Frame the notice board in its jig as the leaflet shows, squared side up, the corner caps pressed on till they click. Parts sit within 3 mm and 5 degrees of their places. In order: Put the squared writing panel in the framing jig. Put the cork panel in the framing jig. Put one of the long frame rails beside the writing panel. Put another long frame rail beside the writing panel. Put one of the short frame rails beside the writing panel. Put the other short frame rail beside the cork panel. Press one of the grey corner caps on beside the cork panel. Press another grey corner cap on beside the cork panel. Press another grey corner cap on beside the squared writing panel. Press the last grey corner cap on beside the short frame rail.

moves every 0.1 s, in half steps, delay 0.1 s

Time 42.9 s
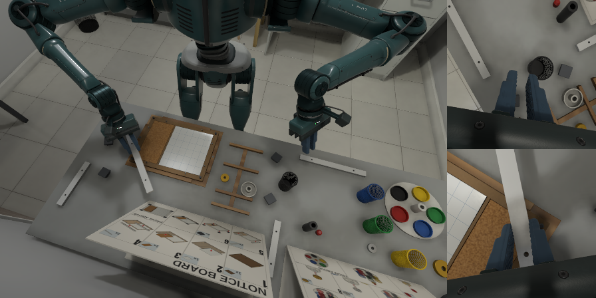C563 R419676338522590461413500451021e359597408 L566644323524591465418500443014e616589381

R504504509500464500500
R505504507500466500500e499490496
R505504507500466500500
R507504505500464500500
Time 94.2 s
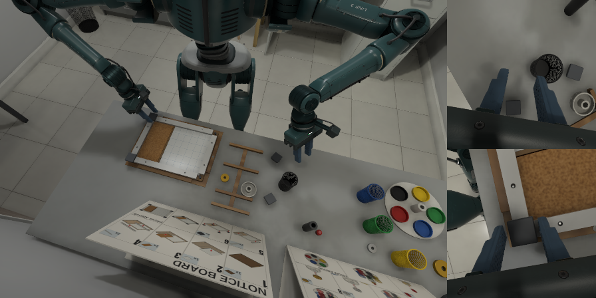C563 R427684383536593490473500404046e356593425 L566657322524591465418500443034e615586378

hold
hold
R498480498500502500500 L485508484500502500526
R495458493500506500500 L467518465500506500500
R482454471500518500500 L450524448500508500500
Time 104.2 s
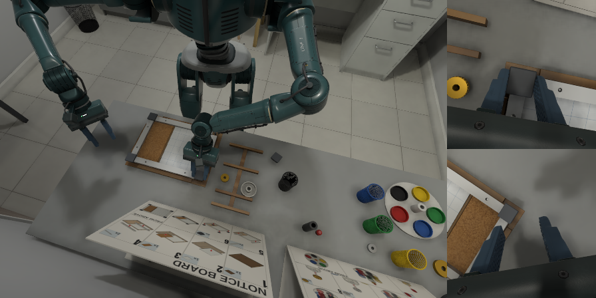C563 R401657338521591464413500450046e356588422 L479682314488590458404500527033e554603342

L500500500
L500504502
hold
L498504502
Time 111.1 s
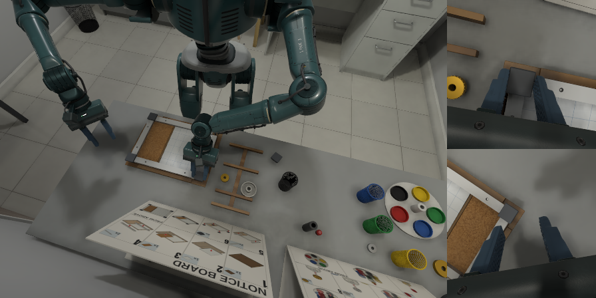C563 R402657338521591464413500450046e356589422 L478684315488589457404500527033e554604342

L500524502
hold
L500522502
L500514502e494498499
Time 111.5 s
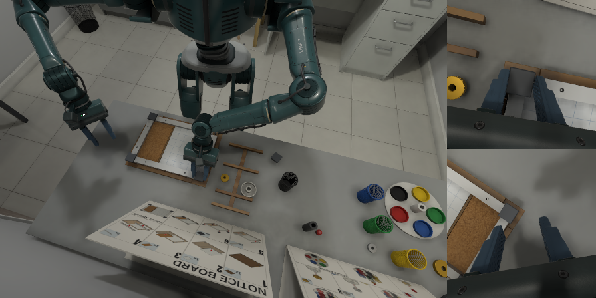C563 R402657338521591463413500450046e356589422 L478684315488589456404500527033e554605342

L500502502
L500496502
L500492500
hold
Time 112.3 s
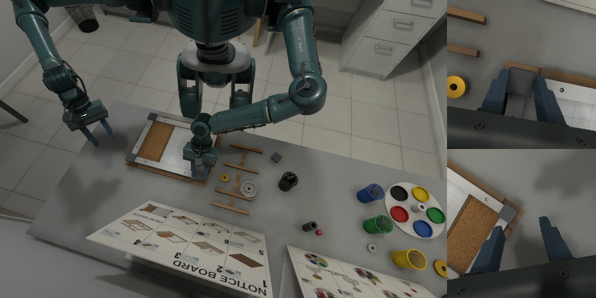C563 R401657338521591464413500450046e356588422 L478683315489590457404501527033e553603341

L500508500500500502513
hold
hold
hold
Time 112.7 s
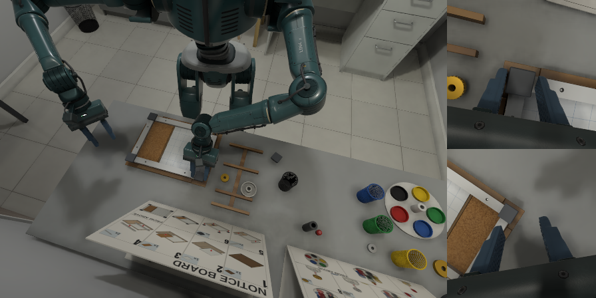C563 R401657338521591464413500450046e356588422 L478684315488590457404500527038e553604342

hold
hold
L502480502500500500514
L509460503502502500500
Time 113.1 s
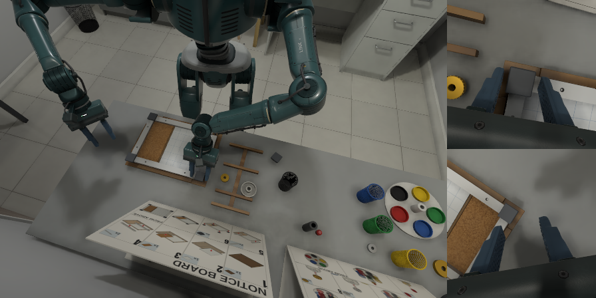C563 R401657338521591464413500450046e356588422 L478684315488590457404500527046e553604342

L534456508502508500500
L562464515502512500500
L581480522502514500500e584468513
L588494525504516497500
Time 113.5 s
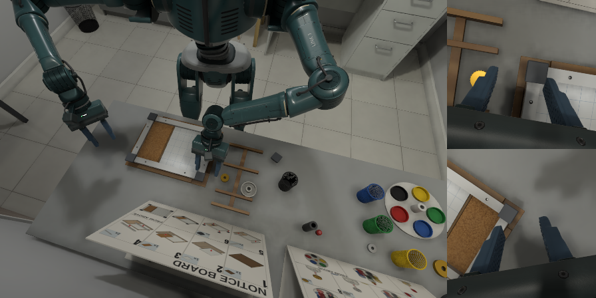C563 R401657338521591464413500450046e356588422 L486675317486590459405500532060e563598342

L592498526504516497500
L594500526504516499500
L592500526502516500500e592478546
L594502528502516498500e589476553
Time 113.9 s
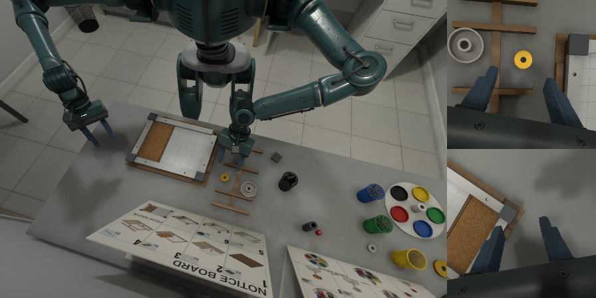C563 R401657338521591464413500450046e356588422 L506674322482591463410500544060e584593349

L592500526504516497500e584478560
L594502526504516499500
L592500526504516499500e580496583
L590500526504514497500e575500590
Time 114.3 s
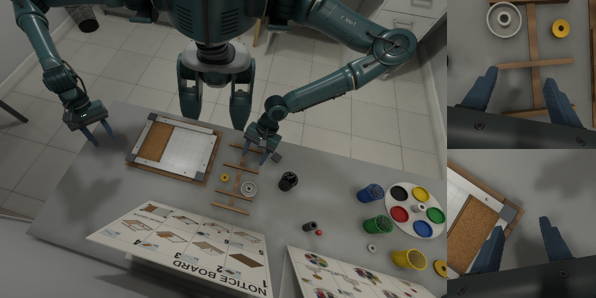C563 R401657338521591464413500450046e356589422 L529674329478592467417500556060e603588363

L592504526502516498500e566506598
L587510523502516498500
L566518518502512500500
L543522511502508500500
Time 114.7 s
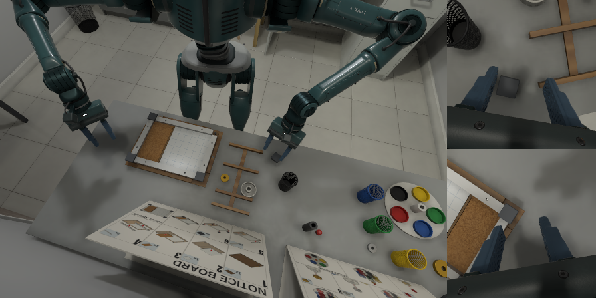C563 R401657338521591464413500450046e356589422 L546675334476593471423500564060e617589383

L523516506502506498500
hold
L500500500500500500500
hold
L500504500500500500486
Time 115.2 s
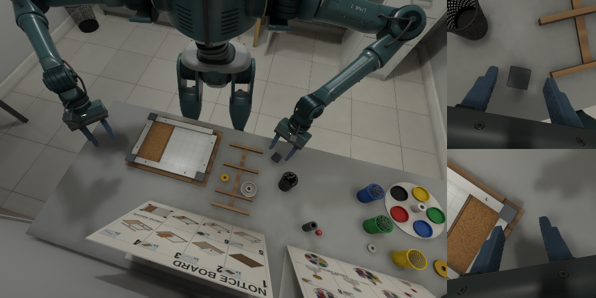C563 R401657338521591464413500450046e356589422 L552678336475593473426500567060e619589388

L500522500
L498540500500498500500
L498546500
L500540500
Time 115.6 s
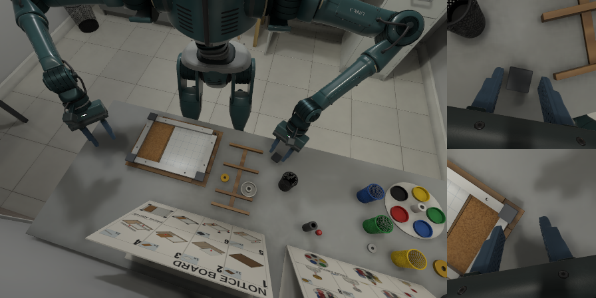C563 R401657338521591464413500450046e356589422 L552684336475593473426500567046e618591386

L500524500
hold
hold
L500500500500500500460
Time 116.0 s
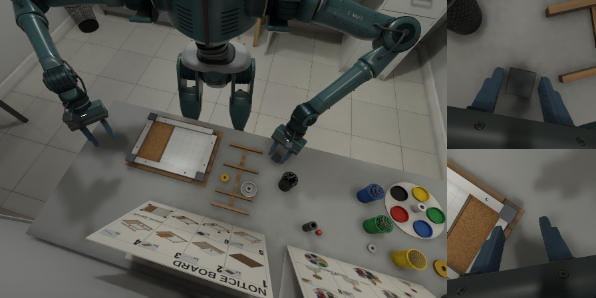C563 R401657338521591464413500450046e356589422 L552689336475593472426500567046e617593383

L500500500500500500460
L500500500500500500460
L500500500500500500466
hold
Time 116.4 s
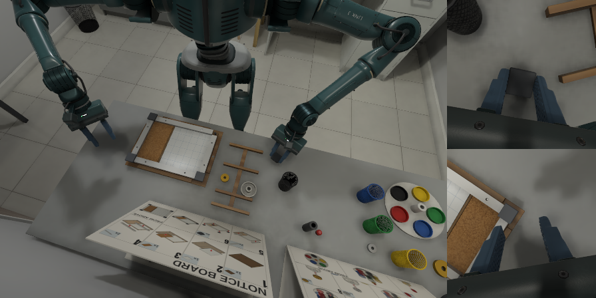C563 R401657338521591464413500450046e356589422 L552689336475593472426500567033e617593383

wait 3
L498476502500506500500
L494454503500512500500
L479444510500522500500
L462444517500530500500
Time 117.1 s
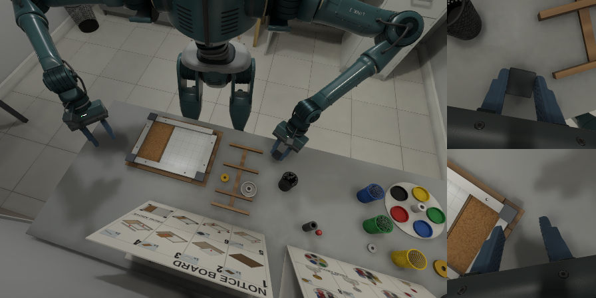C563 R401657338521591464413500450046e356589422 L552684336474593473429500570033e618591385

L445454524500536500500
L434468530500538500500
L427480536500538500500
L425490536502538502500
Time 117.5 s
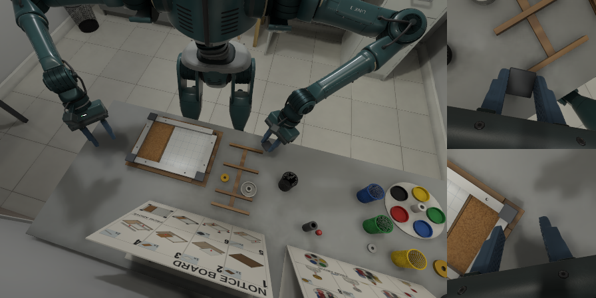C563 R401657338521591464413500450046e356589422 L539673342468593482452501588033e617589383

L425496536502538502500
L425498536500536500500
L425498536500536500500e449500434
L425500534500536502500
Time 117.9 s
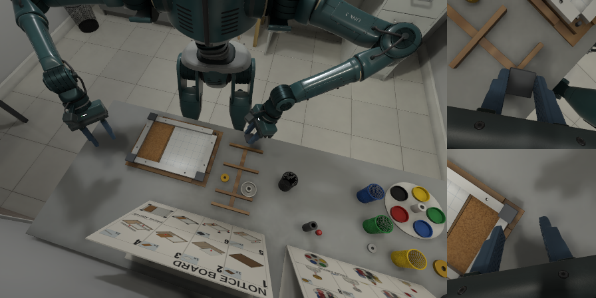C563 R401657338521591464413500450046e356589422 L522672350464593492479500598033e610590371

L425500534500538502500
L425502536500538500500
L427508536500536500500
L433516533500534502500e426510450
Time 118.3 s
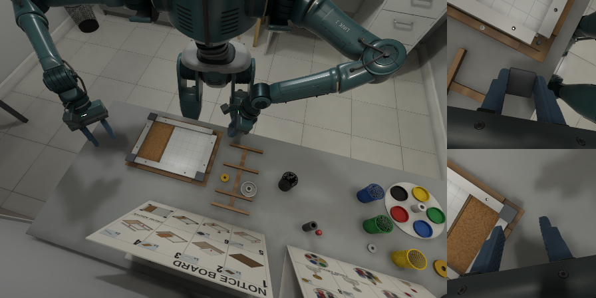C563 R401657338521591464413500450046e356588422 L507672357463593502504500600033e596591357

L449524523500530502500e438510462
L470526514500522500500
L485516509500512500500
hold
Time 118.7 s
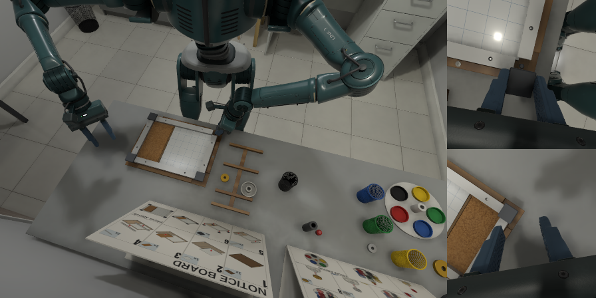C563 R401657338521591464413500450046e356589422 L495678362464593510527500596033e583594349

hold
L502500500
L500502500
L492506501
L485510505
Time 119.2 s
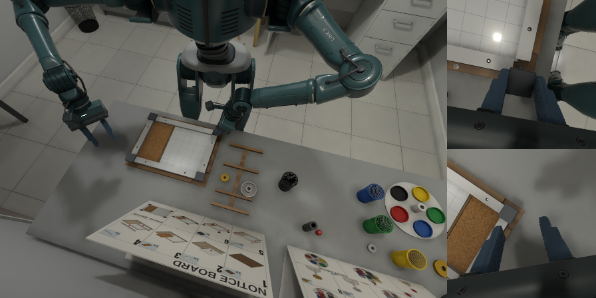C563 R401657338521591464413500450046e356589422 L495678363464593510527500596033e582594348

L483514505
L485514505
L491512504
L496508501
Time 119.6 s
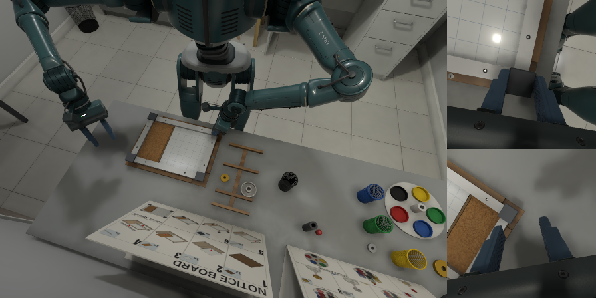C563 R401657338521591464413500450046e356589422 L492681364464593511527500596033e579597347

L500506500
L500506500
L498506498
hold
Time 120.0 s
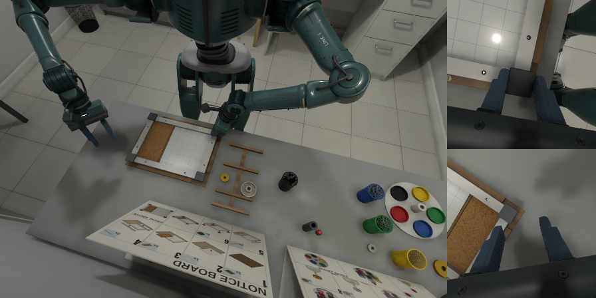C563 R401657338521591464413500450046e356589422 L491682364464593510527500596033e578599347

L498504498
L498504498
L500504500
L502506500
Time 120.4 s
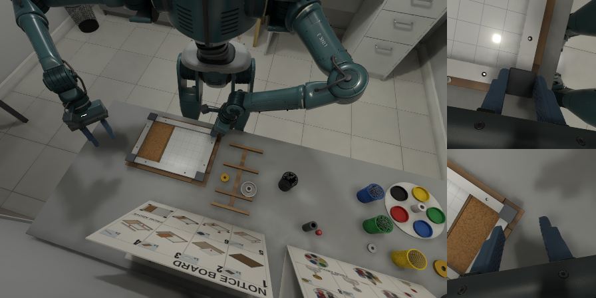C563 R401657338521591464413500450046e356589422 L491683363464593511527500596033e577599347

hold
hold
hold
L500504500
L500508500
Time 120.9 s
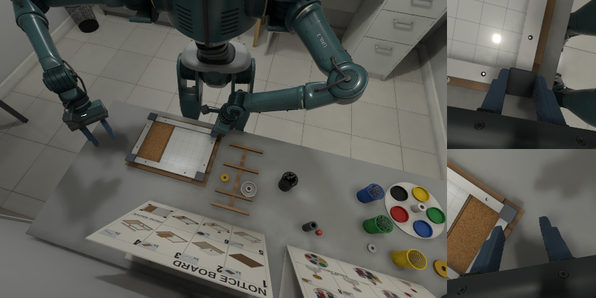C563 R401657338521591464413500450046e356589422 L491684363464593510527500596033e577600347

L500510500
L502514500
L502518500
L502520500
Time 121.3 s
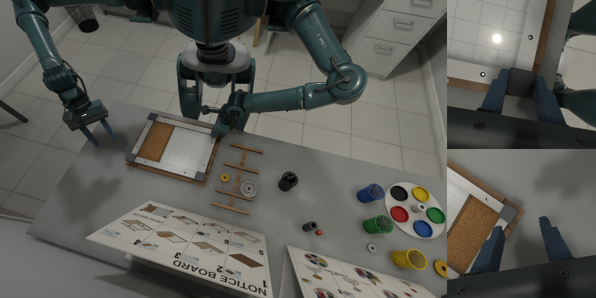C563 R401657338521591464413500450046e356589422 L491685363464593510527500596033e577600347

L502522500
L502520500
L502510500
L502500500
L502494500
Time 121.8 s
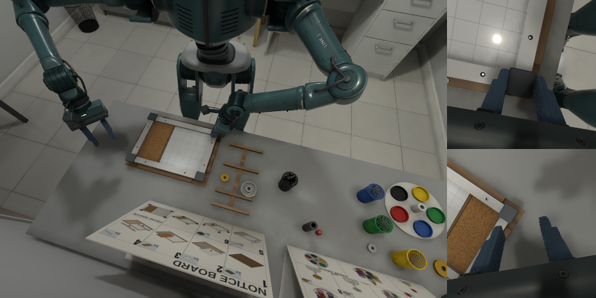C563 R401658338521591464413500450046e356589422 L491685363464593510527500596033e578601347

L500490500
L500490500
hold
hold
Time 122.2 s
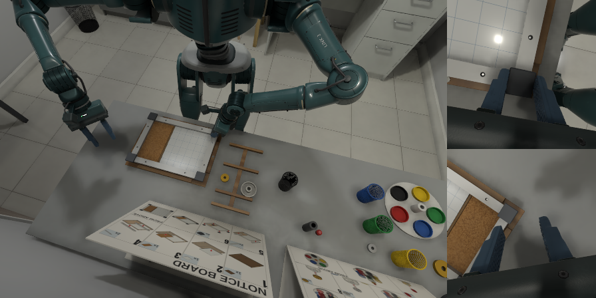C563 R401657338521591464413500450046e356589422 L491684363465593511527499596033e578600347

L500502500
L500506500498500502513
L500504500
hold
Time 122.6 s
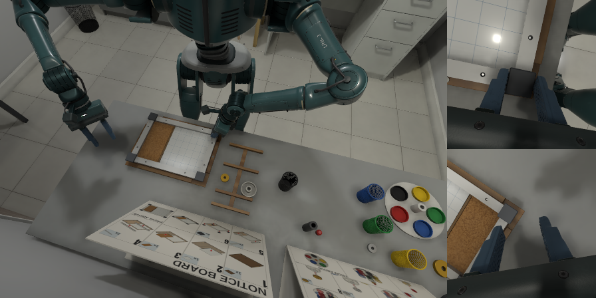C563 R401657338521591464413500450046e356589422 L491684363464593510527500596039e578601347

hold
hold
hold
L500476500e499478496
L502450498500500500524
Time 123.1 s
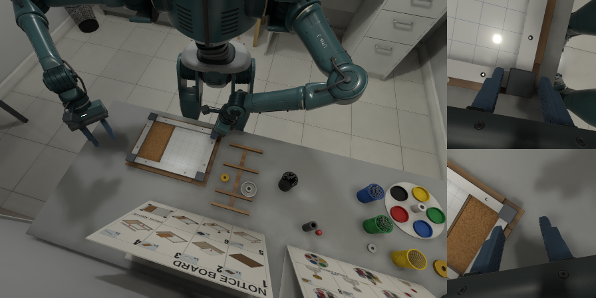C563 R401657338521591464413500450046e356589422 L491684363464593510527500596046e578601347

L513428496
L527416493
L539410489
L542412486
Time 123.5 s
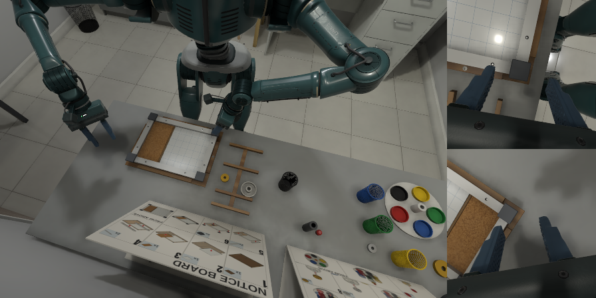C563 R401657338521591464413500450046e356588422 L495667362464593510527501596070e583590348

L539426489e546446532
L529444493e533458526
L517470495502500498500e519480515
Le505498503
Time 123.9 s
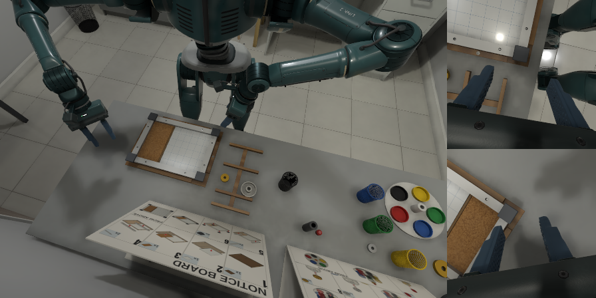C563 R401657338521591464413500450046e356588422 L503652360464593510527501596070e594579355

hold
hold
hold
hold
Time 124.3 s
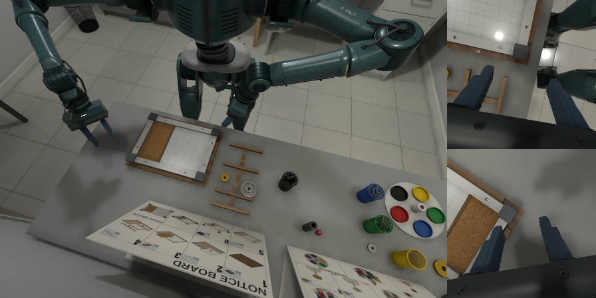C563 R401657338521591464413500450046e356588422 L503652360464593510527500596070e595578356

hold
hold
hold
hold
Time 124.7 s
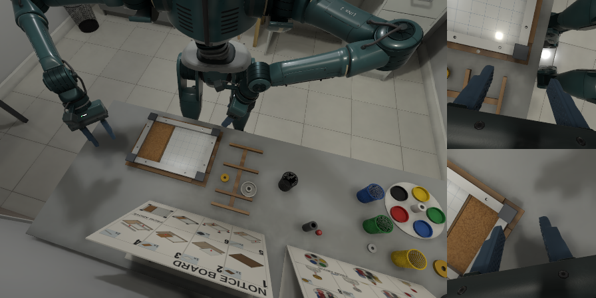C563 R401657338521591464413500450046e356588422 L503652360464593510527500596070e595579356

hold
hold
hold
hold
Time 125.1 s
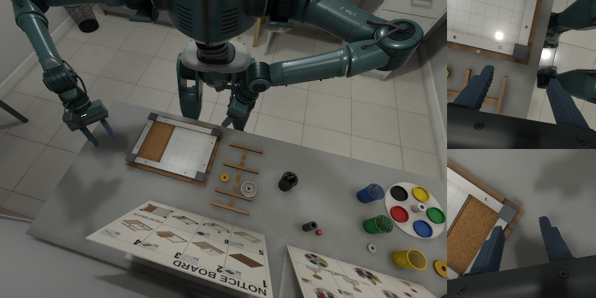C563 R401657338521591464413500450046e356588422 L503652360464593510527500596070e595579356

done
